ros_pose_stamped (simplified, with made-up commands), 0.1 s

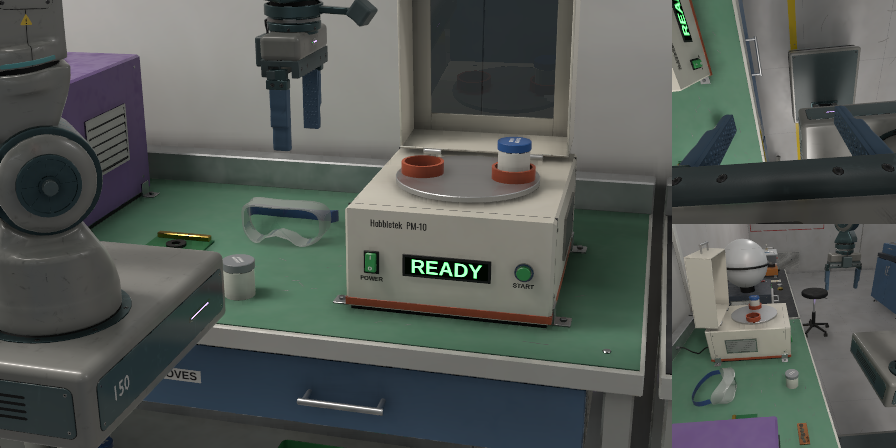R 263 249 1126, 0 -1 -100, 0 -100 1, 101. Camera 671 -925 1441, -28 90 -33, 96 29 -2
pose: {position: {x: 0.2630, y: 0.2491, z: 1.1264}, orientation: {x: 1.000, y: 0.000, z: 0.001, w: 0.003}}
gripper: {position: 0.1010}

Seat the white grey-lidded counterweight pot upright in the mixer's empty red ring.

pose: {position: {x: 0.2285, y: 0.2904, z: 1.1053}, orientation: {x: 1.000, y: -0.001, z: 0.003, w: 0.000}}
gripper: {position: 0.0970}
